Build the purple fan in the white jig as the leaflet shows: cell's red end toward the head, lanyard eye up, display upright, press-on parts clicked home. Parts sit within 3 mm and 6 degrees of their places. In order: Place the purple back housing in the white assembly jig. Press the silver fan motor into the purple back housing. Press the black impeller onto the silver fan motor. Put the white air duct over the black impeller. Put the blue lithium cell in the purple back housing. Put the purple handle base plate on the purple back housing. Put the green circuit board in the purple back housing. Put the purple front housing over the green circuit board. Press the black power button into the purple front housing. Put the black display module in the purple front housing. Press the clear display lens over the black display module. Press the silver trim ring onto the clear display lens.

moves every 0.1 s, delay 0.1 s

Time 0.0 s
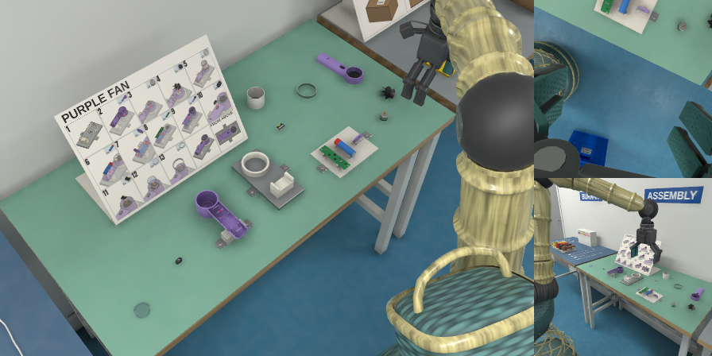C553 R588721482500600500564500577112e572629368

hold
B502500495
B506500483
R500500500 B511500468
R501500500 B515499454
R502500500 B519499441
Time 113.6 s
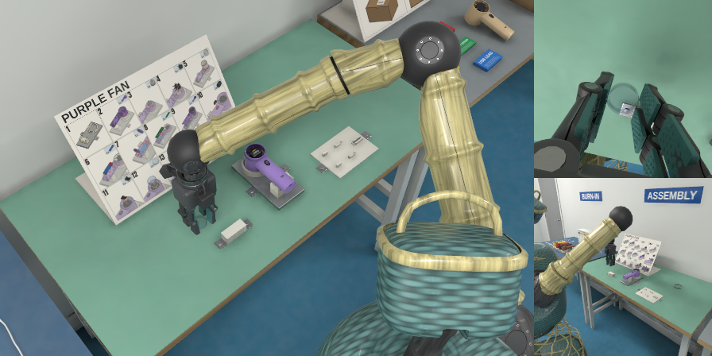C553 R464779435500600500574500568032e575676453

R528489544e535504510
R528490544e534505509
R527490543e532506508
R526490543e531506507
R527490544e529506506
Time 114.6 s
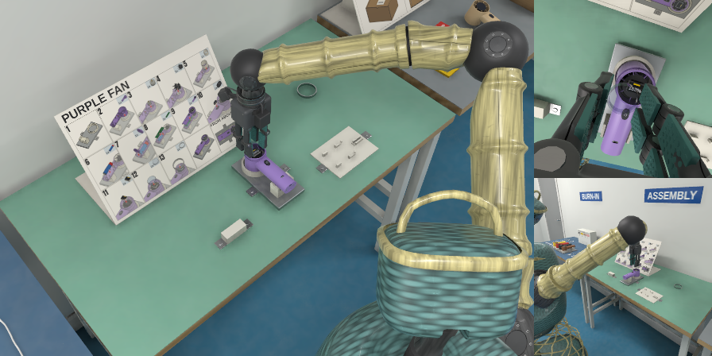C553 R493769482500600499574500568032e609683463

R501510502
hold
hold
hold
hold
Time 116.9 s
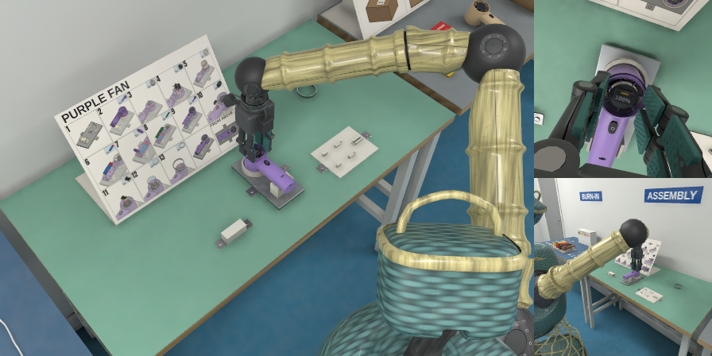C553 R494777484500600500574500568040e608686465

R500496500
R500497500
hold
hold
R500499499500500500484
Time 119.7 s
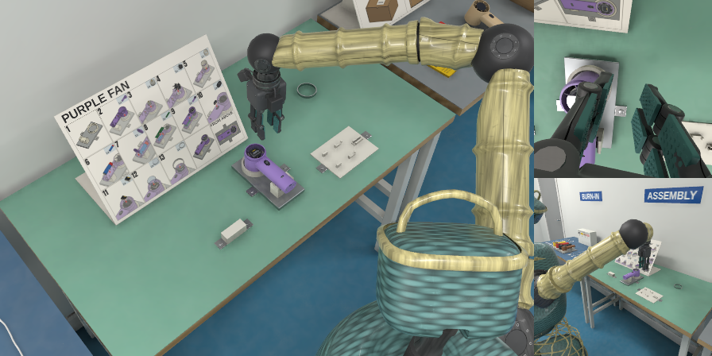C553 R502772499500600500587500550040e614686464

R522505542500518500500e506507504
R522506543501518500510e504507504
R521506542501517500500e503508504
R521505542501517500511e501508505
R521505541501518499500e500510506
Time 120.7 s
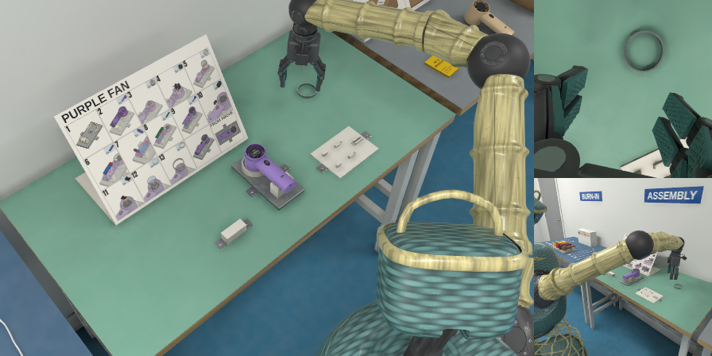C553 R525778547500600499599500483089e615697470

R510515520501508500500e497513507
R503515509501504500500e499510505
R500510502e499504502
hold
hold
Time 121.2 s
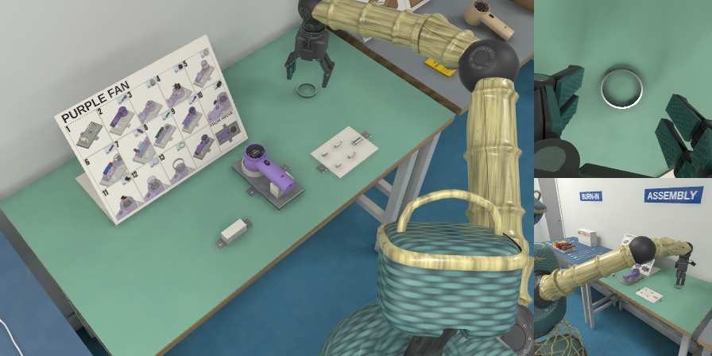C553 R530785557500600499595500470089e613702473

hold
R499509499500500500486
R499516498500500500481
R499518498
R499514499e501507503
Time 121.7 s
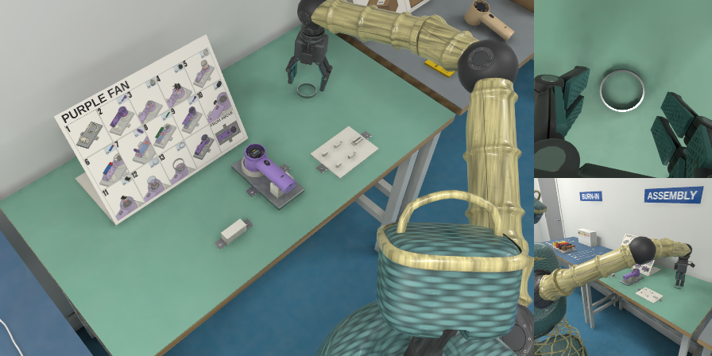C553 R530789557500600500595500470071e613703474

R500512499e501507503
R500510499e500504502
Re500502501
R499500500
hold
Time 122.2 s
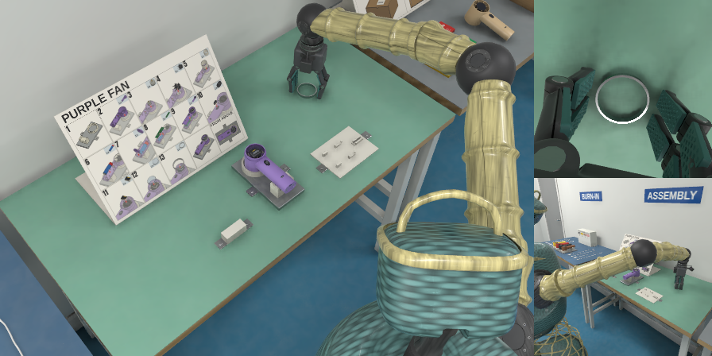C553 R530795556500600500595500470070e613705475

R500500500500500500487
hold
hold
hold
R500499499500500499490
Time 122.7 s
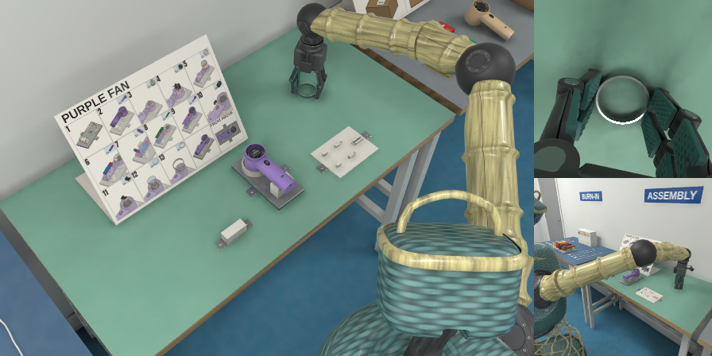C553 R530795556500600500595500470057e613706475

hold
hold
hold
R499500500501500500492
hold
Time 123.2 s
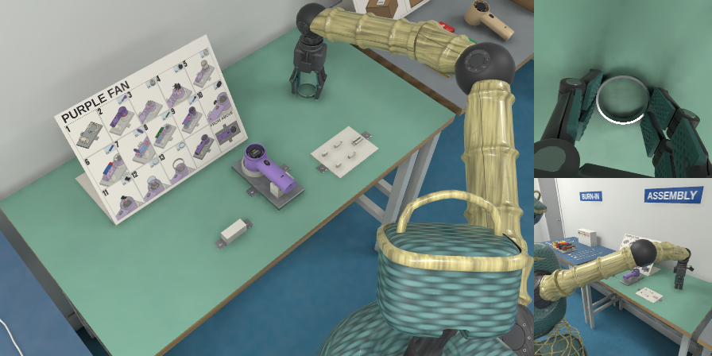C553 R530795556500600500595500470055e613705475

hold
hold
R498491495500498500500
R494482487500495500500
R487480474500490500500
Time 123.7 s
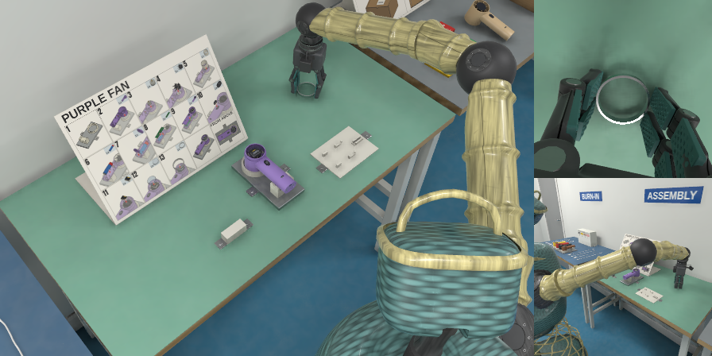C553 R529793555500600500596500472055e613704474

R481483464499485500500e507487493
R478484460499483500500e507487493
R479485459499483500500e505487493
R479484458500483500500e504487493
R479484458500483500500
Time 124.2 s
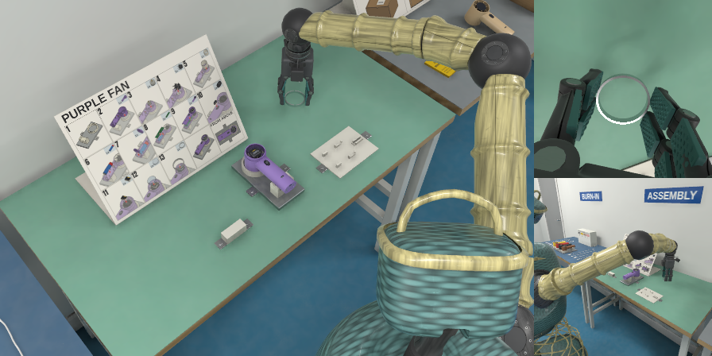C553 R519783535500600501600500500055e616696470

R479484458499482500500
R478484458499482500500
R478484459499483500500e498491495
R479485459499483500500e497493496
R479485460499483500500e495491495
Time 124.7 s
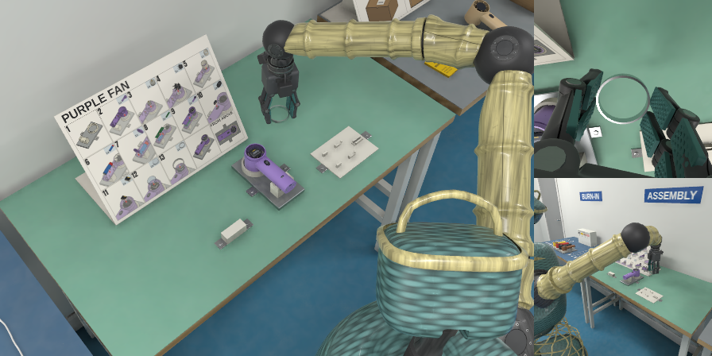C553 R508775512500600501594500533055e616689466

R478484458499483500500e493490494
R478484458500483500500e492491495
R480487461500484500500e492493496
R483497467499486500500
R487508475499490500500
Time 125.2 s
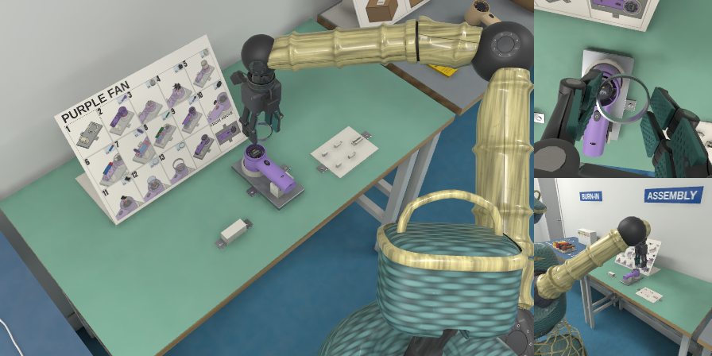C553 R497767489500600501579499561055e612683463

R493514486499494500500
R497515495
R499510499
R500504500
hold
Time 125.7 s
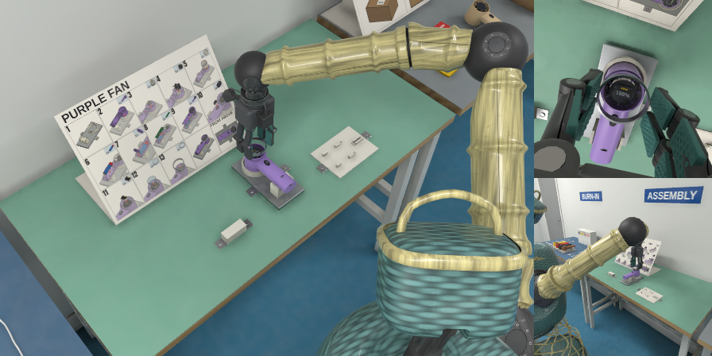C553 R494773484500600500574500567055e609684464

hold
R498504501496499496500
R497508503492499493500e481513509
R497509502493500494500
R500506501
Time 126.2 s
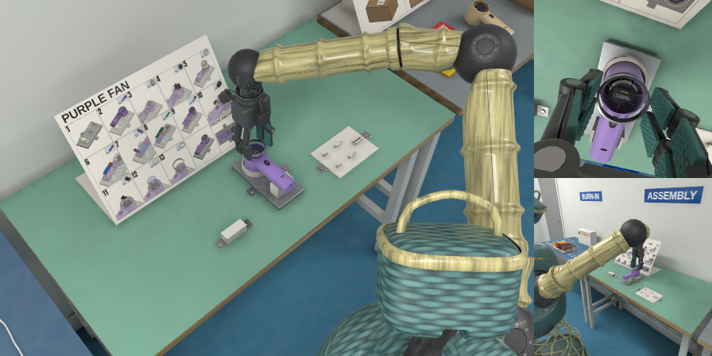C553 R493776485507599492573500568055e605687465

R501501499
R501500497
hold
R500500498501500500500
R501500498502500502500
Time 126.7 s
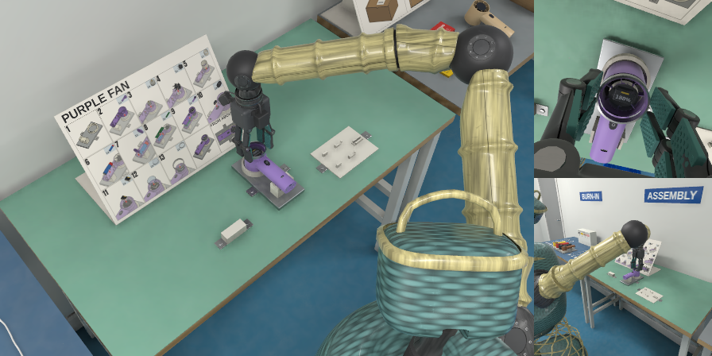C553 R494777484508599492574500568055e604688466

R502500498504500504500
R502501498505500504500
R502502498504500504500
R500503499502500503500
R500503500
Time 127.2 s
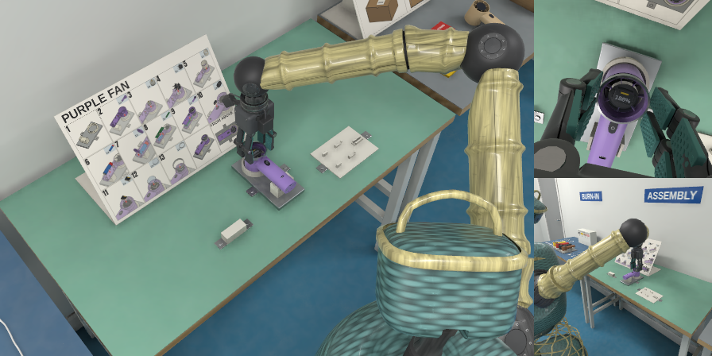C553 R494777484500600499574500568055e608686465

R500503500
hold
hold
R500504499
R499507499
R500509499
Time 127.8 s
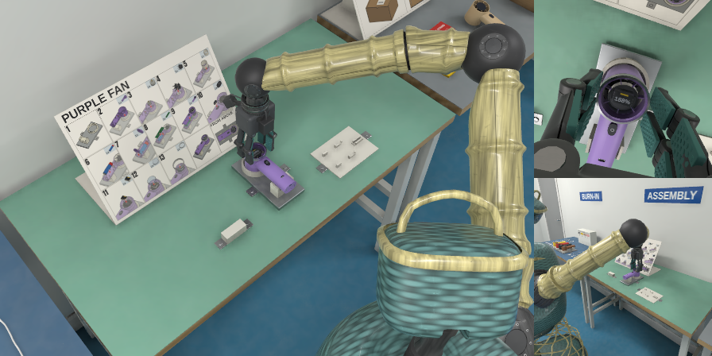C553 R494778484500600499574500568055e608686465

R500511499e499507504
R500512500
R500511499
hold
R500510499
R500507499
R500503499
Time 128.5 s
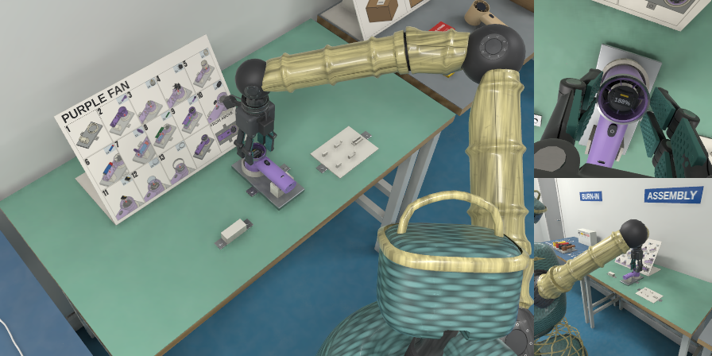C553 R494779484500600500573500568055e608687465

R500500499
R500498499
R500496499
hold
R500497499
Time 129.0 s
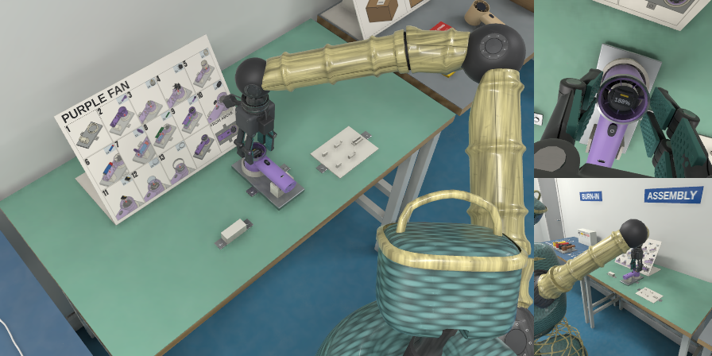C553 R494778484500600499573500568055e608686465

hold
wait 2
R500501500
R500503500
hold
R499501499500500499513
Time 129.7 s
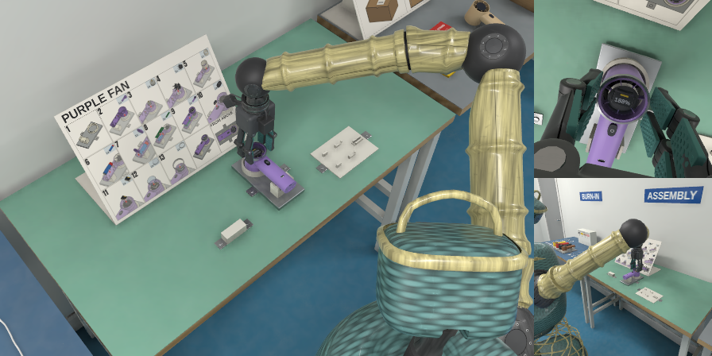C553 R494778484500600499574500568055e608686465

hold
R500500500
hold
hold
hold
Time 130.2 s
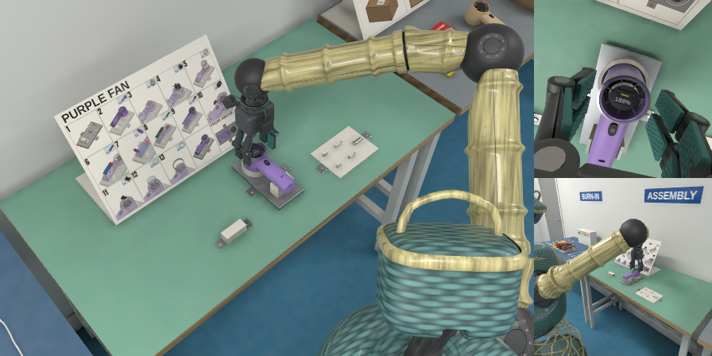C553 R494778484501600499574500568068e608686465

R500488499e504498499
R501475498500500500510e507493495
R504464495e510487491
R508460491500500500524e514485488
R511460487e516484487
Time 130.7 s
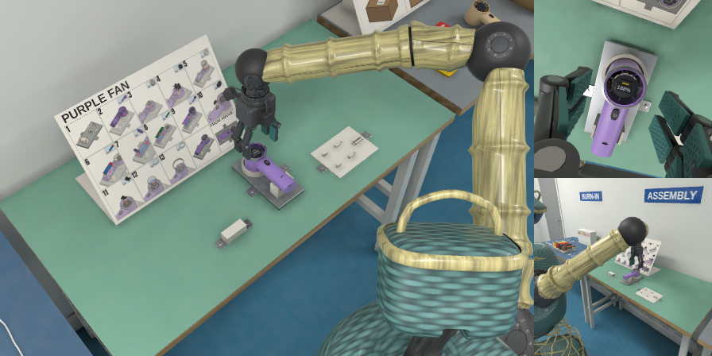C553 R495769483501600499573500568078e610683463

R513464486500500500511e517486488
R510472488e513489490
R507482492e508493493
R503491496e504496497
Re500499499
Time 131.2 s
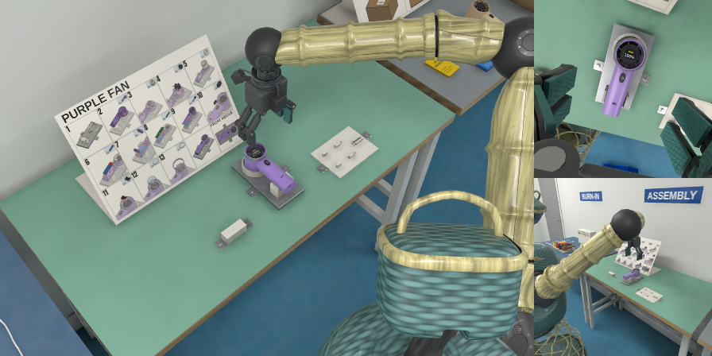C553 R501752477500600500573500568100e618676457

hold
hold
R500499500
hold
hold
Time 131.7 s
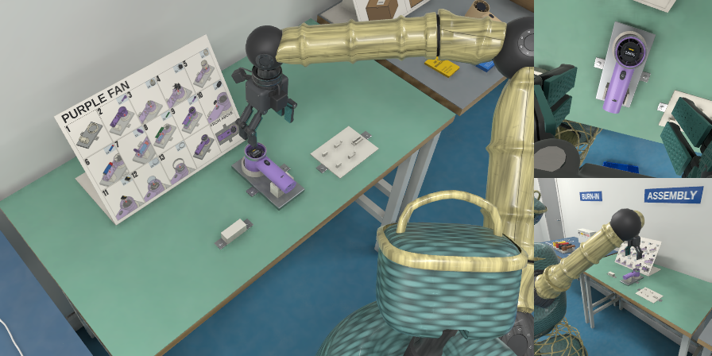C553 R501751477500600499573500568100e619676456

hold
hold
hold
hold
hold
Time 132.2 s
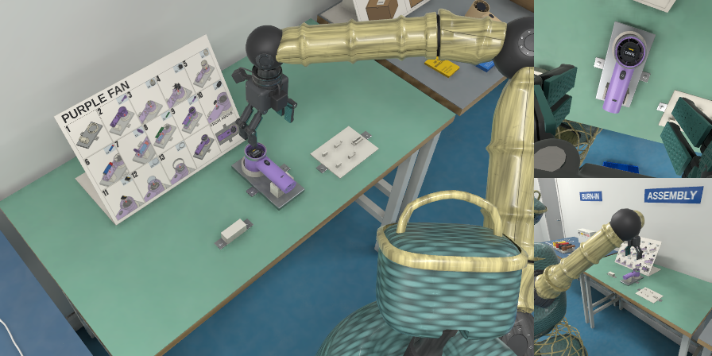C553 R501751477500600499573500568100e619676456

done
